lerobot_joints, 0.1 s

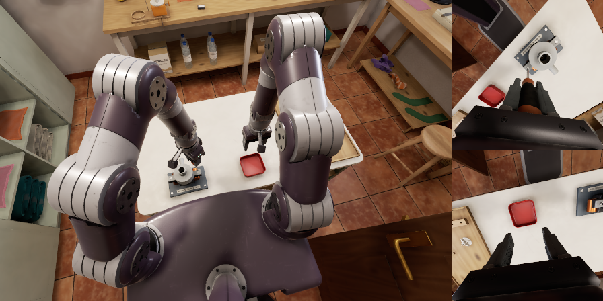R joints 5 37 17 120 1 6 -7, 364 -216 226, -1 0 -100, 0 100 0, 60. L joints -28 32 27 108 -1 13 -25, 356 30 230, 0 0 -100, 81 59 0, 30. Torso joints 921. Base. Head -13 63. Camera 4 -16 956, 44 -11 -89, -23 -97 0
{"right_j1.pos": 5.2, "right_j2.pos": 36.9, "right_j3.pos": 17.3, "right_j4.pos": 120.3, "right_j5.pos": 1.3, "right_j6.pos": 5.9, "right_j7.pos": -6.6, "right_grip.pos": 64, "left_j1.pos": -28.4, "left_j2.pos": 32.1, "left_j3.pos": 27.1, "left_j4.pos": 108.0, "left_j5.pos": -0.6, "left_j6.pos": 12.5, "left_j7.pos": -24.9, "left_grip.pos": 32, "t1.pos": 920.7, "forward.pos": 0.0, "left.pos": 0.0, "turn_left.pos": 0.0, "pan.pos": -13.5, "tilt.pos": 62.9}

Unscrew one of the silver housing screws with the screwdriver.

{"right_j1.pos": 5.2, "right_j2.pos": 36.9, "right_j3.pos": 17.3, "right_j4.pos": 120.3, "right_j5.pos": 1.3, "right_j6.pos": 5.9, "right_j7.pos": -6.7, "right_grip.pos": 64, "left_j1.pos": -28.5, "left_j2.pos": 32.9, "left_j3.pos": 27.3, "left_j4.pos": 107.4, "left_j5.pos": -0.6, "left_j6.pos": 12.1, "left_j7.pos": -23.4, "left_grip.pos": 0, "t1.pos": 920.7, "forward.pos": 0.0, "left.pos": 0.0, "turn_left.pos": 0.0, "pan.pos": -13.5, "tilt.pos": 62.9}
